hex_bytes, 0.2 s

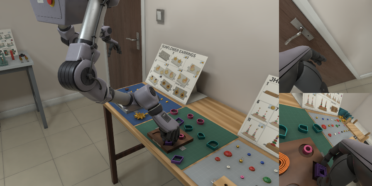R 113 582 725, -1 100 -3, 85 -1 -52, 15, tips 14 25 125, 22 66 126, 5 43 69, -11 41 62, -27 39 55. L -209 455 1645, 0 100 0, -67 0 -74, 96, tips 15 12 123, 26 -105 124, 5 -106 125, -16 -106 122, -40 -102 103. Base. Camera 614, -1 44 90, 100 3 0

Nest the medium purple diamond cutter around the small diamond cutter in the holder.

800800800800800800D578007EC802800810802800800800800800800800800800800800800800800800000800800800800800800800800800800800800800800800800800800
